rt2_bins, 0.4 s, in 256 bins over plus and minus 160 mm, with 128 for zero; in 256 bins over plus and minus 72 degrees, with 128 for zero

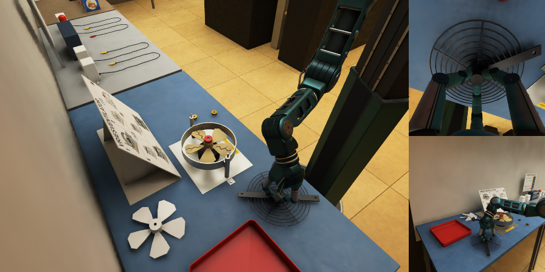R 314 335 32, 0 -1 -100, 46 -89 1, 21, tips 0 -19 152, 17 10 152, -16 9 152. Base. Camera 546 717 717, -1 -69 -72, -100 5 -4

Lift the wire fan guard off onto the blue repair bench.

0 128 127 121 128 128 128 219 128 111 136 149 140 141 107 139 141 128 128 128
